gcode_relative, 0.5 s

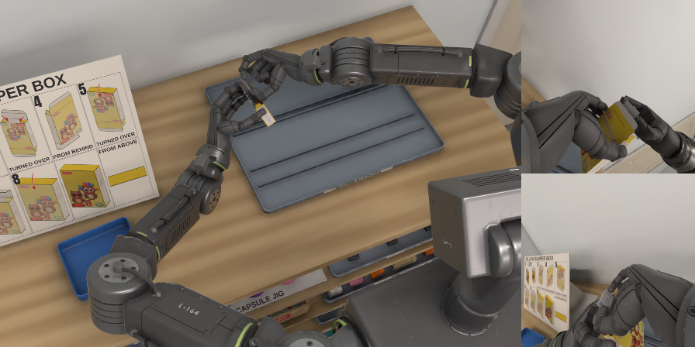R 605 70 220, -6 83 -56, 100 9 2, 15, tips 14 20 90, 15 58 92, 5 37 58, -8 34 52, -18 34 47. L 601 60 183, 5 -93 36, -100 -7 -4, 56, tips 13 -6 105, 18 -74 106, 3 -74 105, -10 -74 103, -23 -71 92. Base. Camera -112 394 1182, 47 -24 -85, -40 -91 3

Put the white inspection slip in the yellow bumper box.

T1 G91 G1 X0.4 Y-1.7 Z-5.2 A0.0 B0.0 C0.0 S11.7
T2 G91 G1 X0.0 Y0.0 Z0.0 A0.0 B0.0 C0.0 S40.3
